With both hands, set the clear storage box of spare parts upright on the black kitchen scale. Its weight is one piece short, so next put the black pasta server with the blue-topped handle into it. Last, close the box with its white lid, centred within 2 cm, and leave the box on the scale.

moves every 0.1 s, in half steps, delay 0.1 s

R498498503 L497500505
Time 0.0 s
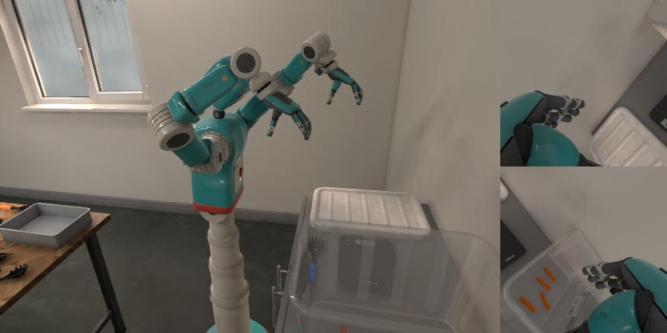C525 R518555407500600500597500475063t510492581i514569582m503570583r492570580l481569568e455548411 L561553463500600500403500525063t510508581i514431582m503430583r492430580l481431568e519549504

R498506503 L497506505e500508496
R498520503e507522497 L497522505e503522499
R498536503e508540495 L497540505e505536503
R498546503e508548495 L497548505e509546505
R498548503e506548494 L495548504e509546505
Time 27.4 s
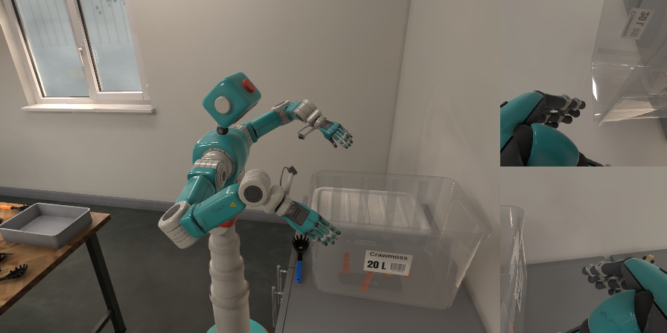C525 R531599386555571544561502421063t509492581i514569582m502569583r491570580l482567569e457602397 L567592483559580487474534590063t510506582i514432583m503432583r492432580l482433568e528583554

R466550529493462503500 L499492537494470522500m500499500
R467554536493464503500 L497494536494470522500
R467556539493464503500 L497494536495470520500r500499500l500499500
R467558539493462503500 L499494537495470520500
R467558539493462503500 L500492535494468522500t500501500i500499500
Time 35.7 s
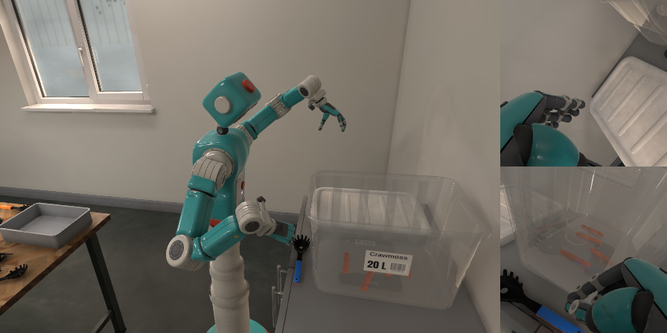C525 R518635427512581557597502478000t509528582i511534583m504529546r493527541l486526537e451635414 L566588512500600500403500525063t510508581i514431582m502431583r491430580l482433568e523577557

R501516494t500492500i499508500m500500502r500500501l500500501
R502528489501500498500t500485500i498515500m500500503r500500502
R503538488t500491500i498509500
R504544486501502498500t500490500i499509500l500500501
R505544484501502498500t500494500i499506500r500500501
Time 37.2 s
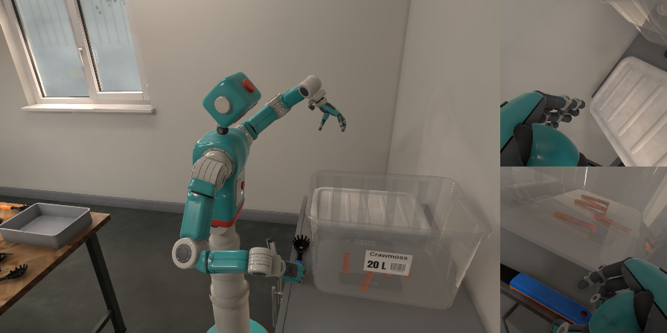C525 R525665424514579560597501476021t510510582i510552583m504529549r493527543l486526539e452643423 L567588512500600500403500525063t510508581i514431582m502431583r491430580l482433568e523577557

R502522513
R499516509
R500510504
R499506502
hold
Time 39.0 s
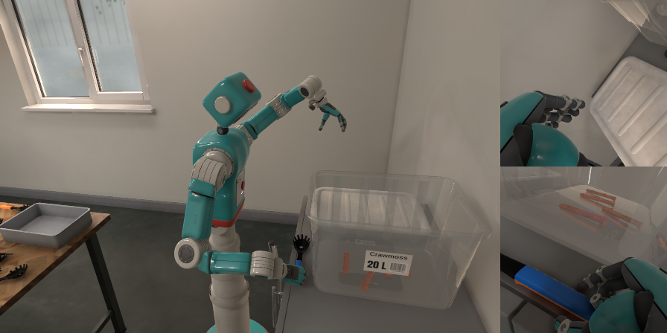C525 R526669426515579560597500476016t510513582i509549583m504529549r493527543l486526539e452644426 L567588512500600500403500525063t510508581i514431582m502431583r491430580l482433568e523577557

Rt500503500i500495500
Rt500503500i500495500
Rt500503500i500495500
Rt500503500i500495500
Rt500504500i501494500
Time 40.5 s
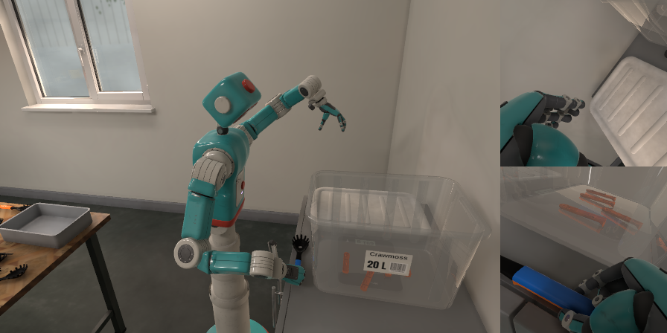C525 R525669426515579560597500476006t510519582i510540583m504529545r494527540l486526536e452644426 L567588512500600500403500525063t510508581i514431582m502431583r491430580l482433568e523577557

R493488503
R489476503
R485464502t501513496m500500498r500501499l500501499
R481448505
R478434505
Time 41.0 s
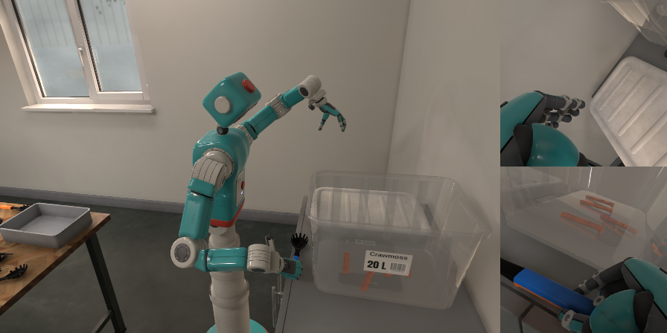C525 R523663427515579559597500476006t510519582i510540583m504529543r494527538l486527534e450643425 L567588512500600500403500525063t510508581i514431582m502431583r491430580l482433568e523577557

R475420506e494486482
R478408505
R485402502496500502500
R491400499495500504500
R496400500495500504500
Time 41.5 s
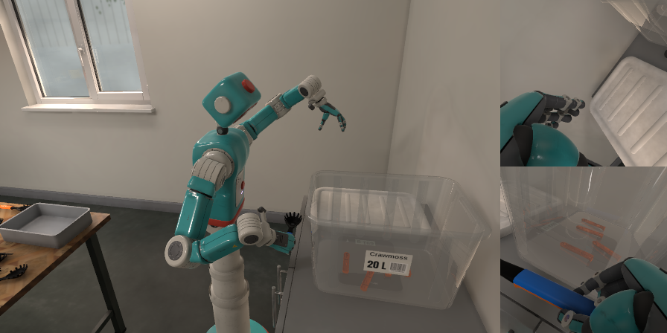C525 R519640428514580558597501476006t510519582i510540583m504529542r494528537l486527534e449639419 L566588512500600500403500525063t510508581i514431582m502431583r491430580l482433568e523577557

R498398499492500505500
R499398497492500505500
R499398497492500505500
R498398499492500505500
R498398499492500505500
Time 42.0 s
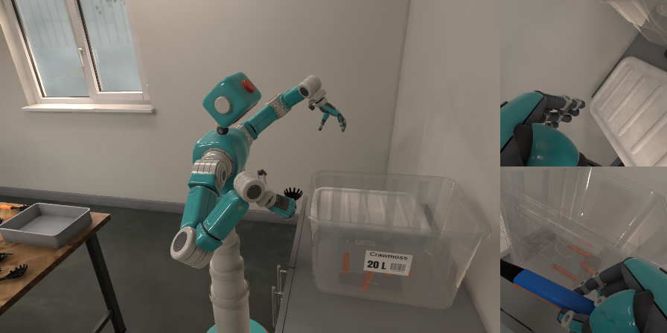C525 R519614427510585552597504476006t510519582i510540583m504529542r494528537l486527534e459622403 L567588512500600500403500525063t510508581i514431582m502431583r491430580l482433568e523577557

R498402499494500506500
R498406496495500504500
R498420496496502502500
R498440499495502501500
R499466502
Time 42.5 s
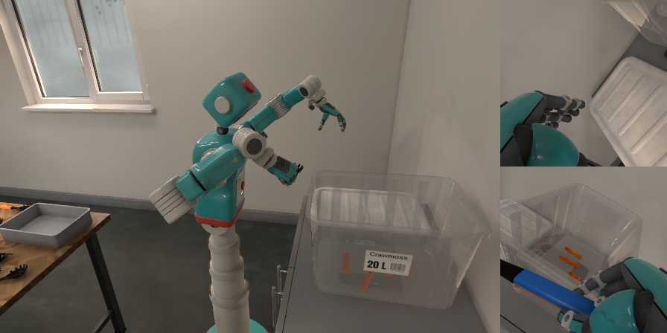C525 R519590426507587548596507474006t510519582i510540583m504529542r494528537l486527534e454586399 L566588512500600500403500525063t510508581i514431582m502431583r491430580l482433568e523577557

R499486502
hold
hold
hold
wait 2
R496500502
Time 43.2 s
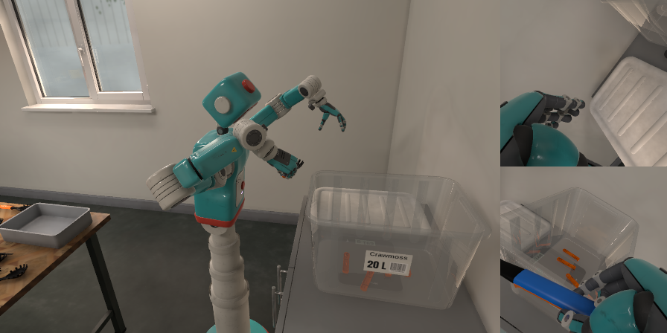C525 R519588426506588547596507475006t510519582i510540583m504529542r494528537l486527534e453579401 L566588512500600500403500525063t510508581i514431582m502431583r491430580l482433568e523577557

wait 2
R511502497499498502500
R531502491496498502500
R558502481493500503500
R583500475491500504500
R596502472490500505500
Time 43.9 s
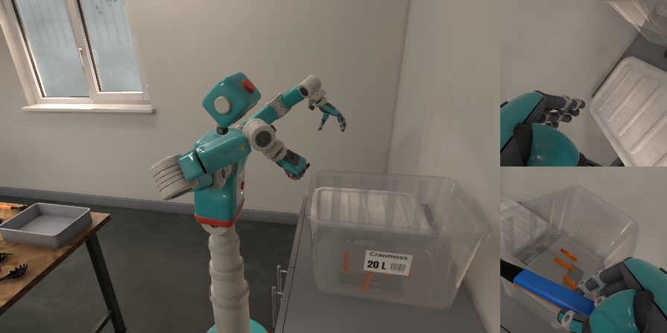C525 R526588423504589545596508475006t510518582i510540583m504529542r494528537l486527534e456573403 L566588512500600500403500525063t510508581i514431582m502431583r491430580l482433568e523577557

R601504472487498506500
R589510477482498506500
R570518481480498506500
R541530490474498508500e558504516
R518540497469496509500e537510508
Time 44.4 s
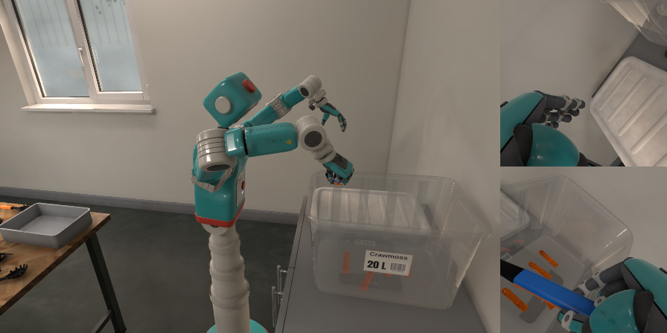C525 R550591416498595532596511475006t510519582i510540583m504529542r494528537l486527534e479563411 L567588512500600500403500525063t510508581i514431582m502431583r491430580l482433568e523577557

R504546500466496510500e525508506
R500548504464496509500t500514495m500501500r500501499e521508504
R499548506463496510500e524510503
R500550504463494510500e527514505
R500550504463494510500e528514508
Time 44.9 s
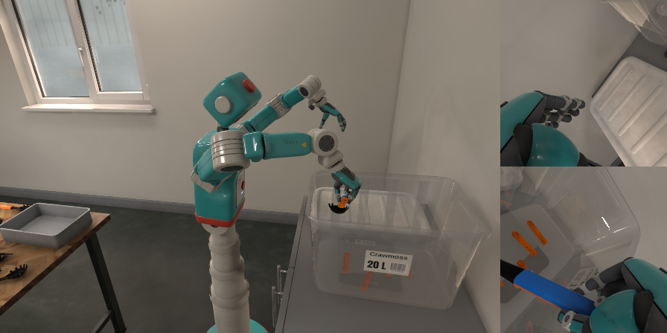C525 R552603415487599502596513475006t510519582i510540583m504530542r494528537l486527534e486565412 L566588512500600500403500525063t510508581i514431582m502431583r491430580l482433568e523577557

R498552503466496510500e529516506
R498560503473498507500e529522501
R499568502481498505500e530532497
R500570500e528534496
R500568500497500501500e524530498
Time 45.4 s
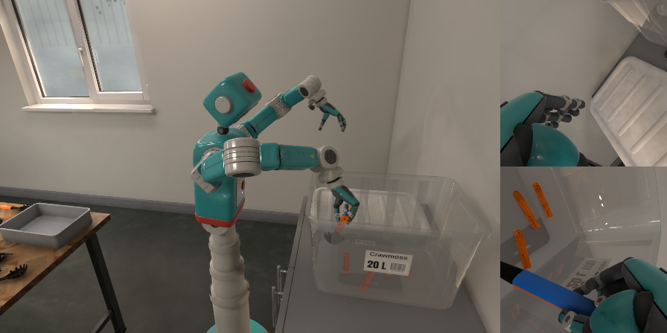C525 R553618415480595475596514475006t509519582i510540583m504530542r494528537l486527534e492570412 L567588512500600500403500525063t510508581i514431582m502431583r491430580l482433568e523577557

R498556499
R497542501
R497528501
R497516501t502510497i502489496
Rt501504499i501496499
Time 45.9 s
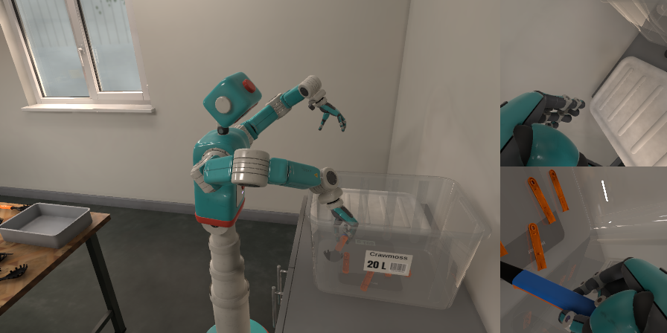C525 R553632415479594473596514475006t509519582i510540583m504530542r494528537l486527534e496576411 L567588512500600500403500525063t510508581i514431582m502431583r491430580l482433568e523577557

Rt500499500i500501500
Rt500497500i500503500
Rt500495500i500505500
Rt500494500i499508499m500499503r500499503l500500501
Rt500497501i499506500m500499505l501498502
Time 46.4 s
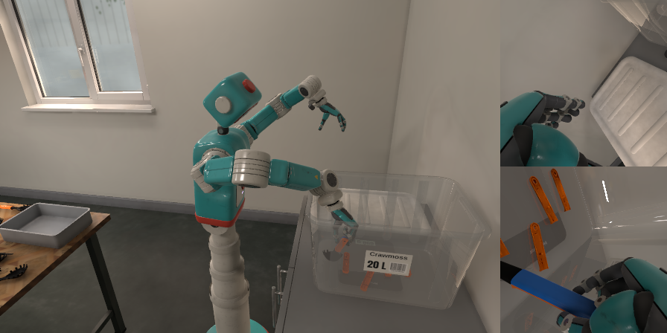C525 R553633415479594474596514475011t509516582i510543583m504530542r494528537l486527534e496576411 L567588512500600500403500525063t510508581i514431582m502431583r491430580l482433568e523577557

Rr500499505l500499504
Rm500500504r500500503l500499502
hold
Ri500499500m500500502r500499502l500500502
hold
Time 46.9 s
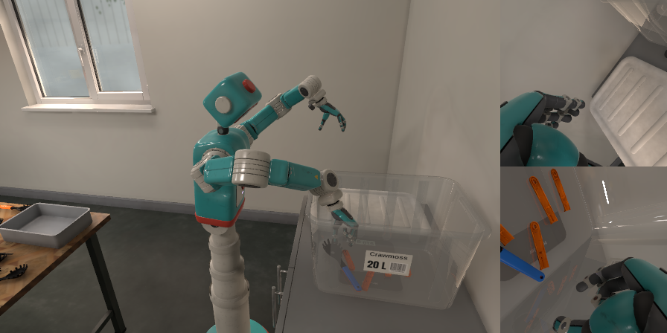C525 R554633415479594474596514475016t509513583i509549583m504529548r494527542l486526537e496576411 L567588512500600500403500525063t510508581i514431582m502431583r491430580l482433568e523577557

hold
hold
hold
R497500498
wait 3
R497484501
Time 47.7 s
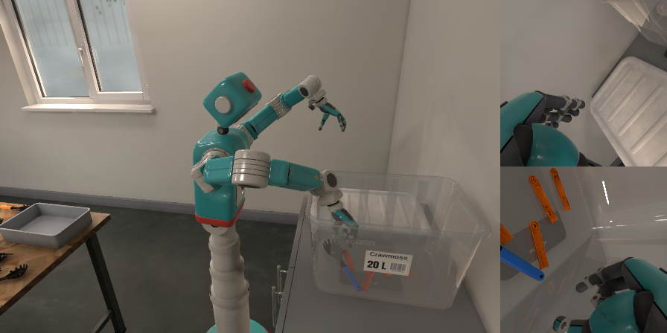C525 R553633414479594474596514475016t509513583i510549583m505529549r494526543l486526539e496576411 L567588512500600500403500525063t510508581i514431582m502431583r491430580l482433568e523577557

R495466501
R495440501
R493420500501498498500
R490410501505496496500
R487408502509492494500t500501500
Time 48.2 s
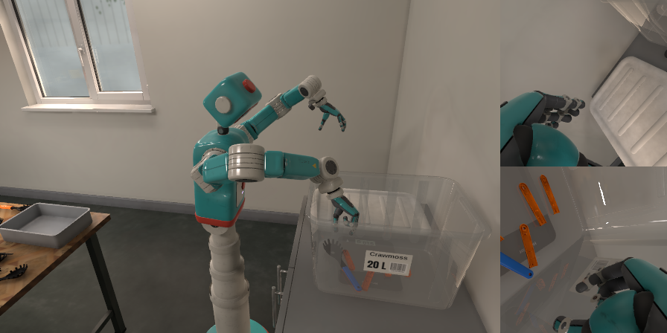C525 R553621415480594474596513475016t509513583i510549583m505529549r494526543l486526539e493572411 L567588512500600500403500525063t510508581i514431582m502431583r491430580l482433568e523577557

R481408500514488488500
R473412498517484484500t501504499i501497499
R462416493517484484500t500503500i500497500
R452420490517486484500t500505500i500495500
R444420485515488486500t500505499i500495499
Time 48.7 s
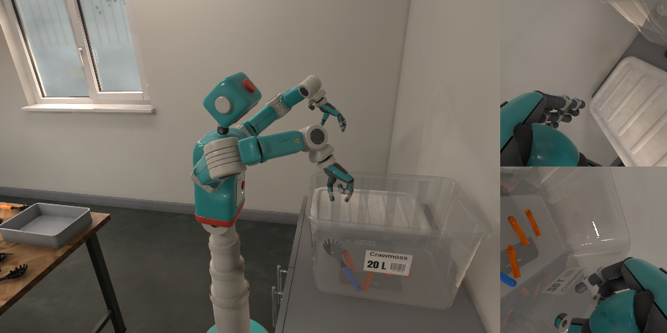C525 R548598415493598484599505487012t510515582i510547583m505529549r494526543l486526539e481568408 L567588512500600500403500525063t510508581i514431582m502431583r491430580l482433568e523577557

R439422482514488488500t500505500i500496500
R438426483513488489500t501504499i501496499
R441434485512490488500t501508498i501492498m500500499r500501499l501500499
R454450486510492492500t500501500i500499500m499500500r500500501l501500500
R470466491506494494500t500505499i500496499r499500500
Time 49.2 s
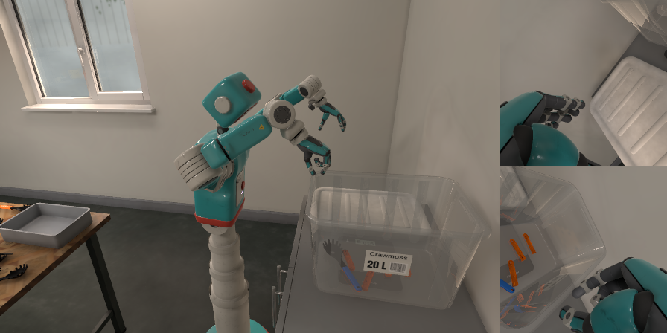C525 R533578411506600497600494498002t510522581i511540582m505529548r494526543l486526539e467570404 L566588512500600500403500525063t510508581i514431582m502431583r491430580l482433568e523577557

R485482498t500498501i500503501m500500501r500500501
Rt500505499i500496499m501500500r500500499
Rt500499500i500501500m500500501r500500501
Rt500505498i500495498m500500499r500500499
Rt500499501i500502501m499500500r500500501
Rt500504499i500497499m500500499r500500499
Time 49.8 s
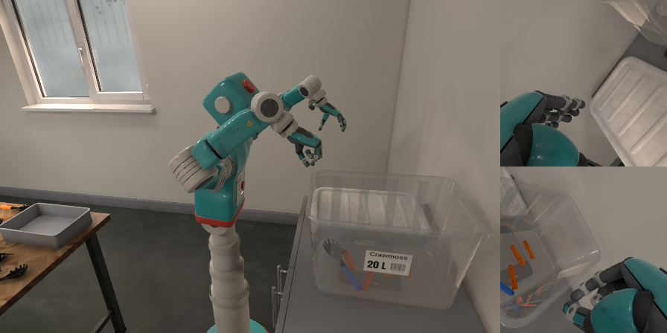C525 R530574410509600500600491501000t510527581i511536581m504529549r494526543l486526539e465571403 L567588512500600500403500525063t510508581i514431582m502431583r491430580l482433568e523577557

Rt501508497i501493498m500500498r500500498l500500498
Rt500496501i500502501m500500501r499500500l500500501 L500500500
Ri499504502m500500501r500500501l500500501 L504502493499502497500
Rl500500501 L509506485498506492500
L517508475496508488500e516514489
Re508504498 L522510467492512486500e522522483
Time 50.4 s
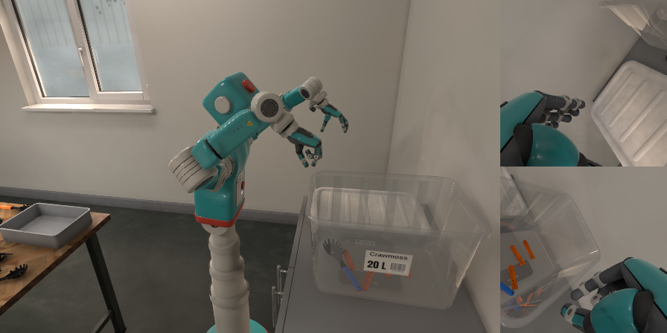C525 R530574410509600500600491501001t510523582i510539583m504529549r494526544l486526539e465571403 L568589510503600499404504528063t510508581i514431582m502431583r491430580l482433568e524578557

L526514457491514483500e526528481
R497500501 L528516449489516479500e528532477
L530518443484520476500e528540477
L529522436481522474500e527546474
L528524435478522475500e527554472
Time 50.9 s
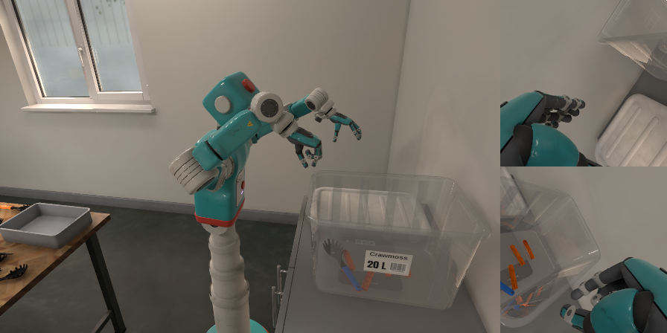C525 R530574410509600500600491501001t510523582i510539583m504529549r494526544l486526539e466571403 L577593496520597486412524540063t510508581i514431582m502430583r491430580l482433568e530585552

Re503500502 L525524436474520473500e522562471
L521524438468520471500e518572471
L518524443466518470500e510580471
L515526455464514471500e501588471
L513528471463508473500e492590474
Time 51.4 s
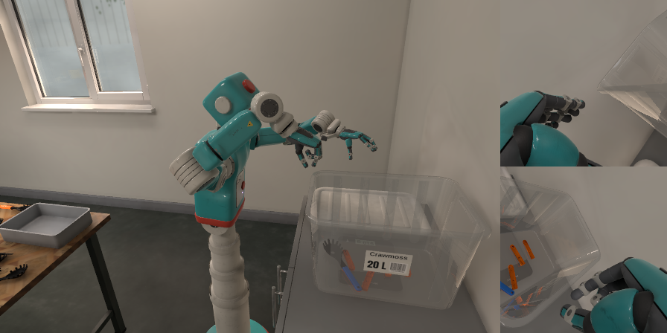C525 R530574409509600500600491501001t510523582i510539583m504529549r494526544l486526539e466571403 L583600478538582457429555544063t510508581i514431582m502430583r491430580l482433568e535602545

L513532487463502473500e481592477
L512538503465496472500e469592479
L509546520469490474500e458590481
L506554536475484476500e448584485
L503562549481480477500e440578487
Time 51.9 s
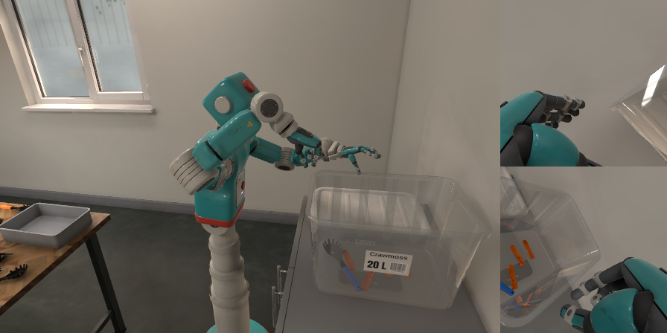C525 R530574409509600500600491501001t510523582i510539583m504529549r494526544l486526539e466571403 L588609477556554437446581521063t510508581i514431582m502430583r491430580l482433568e528626540

L497568559488476481500e435568488
L489574564494474482500e430560493
L482578569500474484500
L476578567507476488500
L471574564512478491500
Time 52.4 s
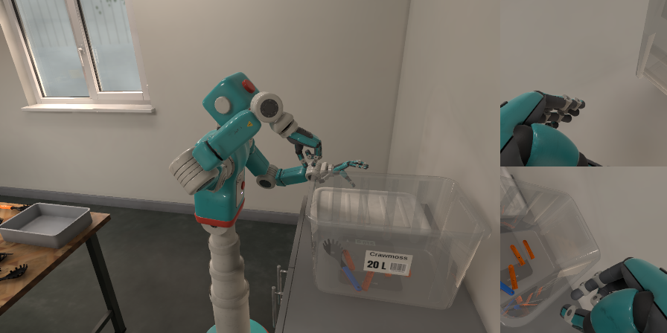C525 R530574409509600500600491501001t510523582i510539583m504529549r494526544l486526539e466571403 L586627494576538448458591505063t510508581i514431582m502430583r491430580l482433568e510644539

L467568559514482492500
L465560554515484495500
L468550546514486497500
L471540536513490498500
L476532528510494499500
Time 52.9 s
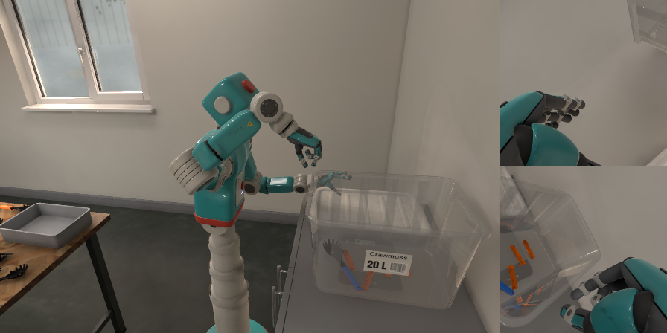C525 R530574410509600500600491501001t510523582i510539583m504529549r494526544l486526539e466571403 L579643508585539465462592510063t510508581i514431582m502430583r491430580l482433568e493650539

L484520518507496500500
L491510511
hold
hold
hold
L503508499502500504500
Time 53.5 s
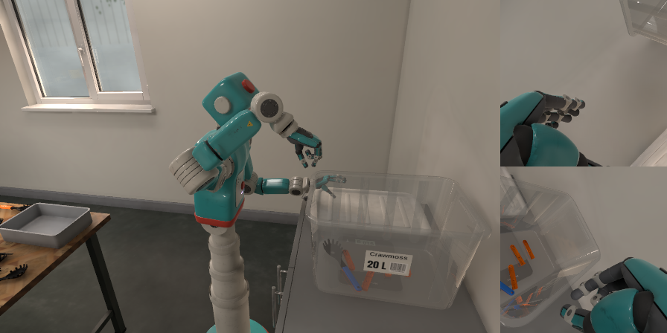C525 R530574409509600500600491501001t510523582i510539583m504529549r494526544l486526539e466571403 L576647511586541469462591514063t510508581i514431582m502430583r491430580l482433568e489650540

L508520498504498509500
L513532498504498512500
L515540498503500514500
L510536499504500509500
L504526500501500505500
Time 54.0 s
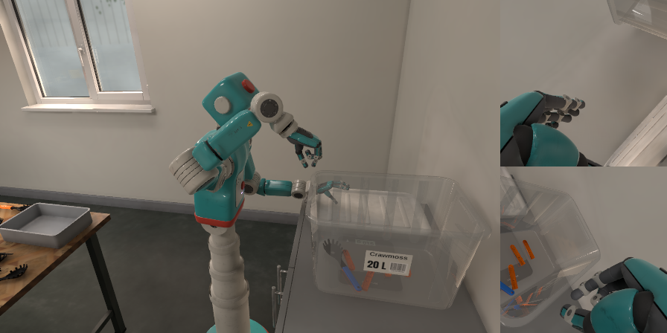C525 R530574409509600500600491501001t510523582i510539583m504529549r494526544l486526539e466571403 L579655510582549471454587516063t510508581i514431582m502430583r491430580l482433568e491650539

L500514500
L499508502
hold
L499504502t501507498
L491502504t501508498
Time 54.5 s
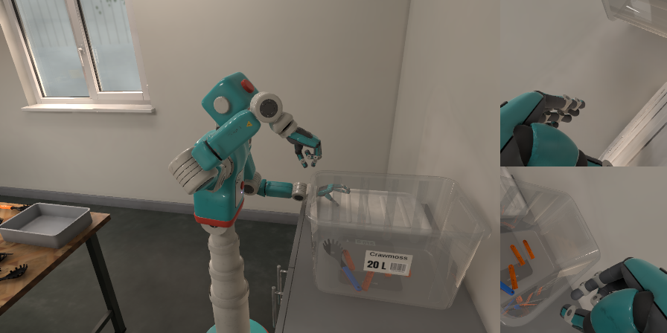C525 R529574409509600500600491501001t510523582i510539583m504529549r494526544l486526539e466571403 L579657510581551471452586517061t509502583i514431582m502430583r491430580l482433568e492650538

L481502507t501510497
L469502509t501512497
L461502511t501513496
L458504512t501514496
L459508513t500515495
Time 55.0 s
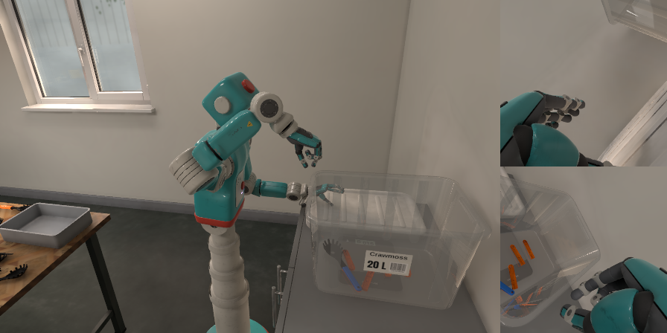C525 R529574409509600500600491501001t510523582i510539583m504529549r494526544l486526539e466571403 L573658512582550471452586517060t510501583i514431582m502430583r491430580l482433568e487650539

L461510511t500517494
L461510511t500519493
L459508513t500522492
L459508513t500524491
L458508512t500526489
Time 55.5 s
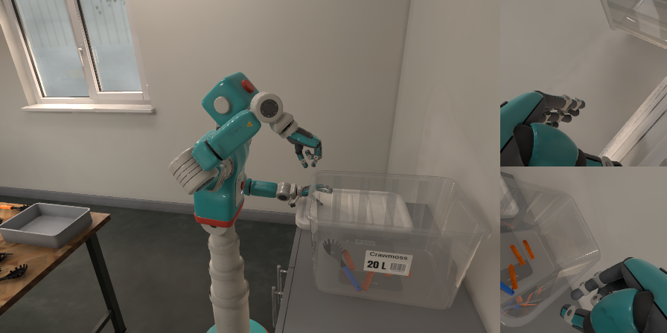C525 R530574409509600500600491501001t510523582i510539583m504529549r494526544l486526539e466571403 L563659514581550471452586517062t510503583i514431582m502430583r491430580l482433568e477649541

L459506510t500522490
L463502510t500522489
L470498510t501522489
L480488509t501521489
L490478505
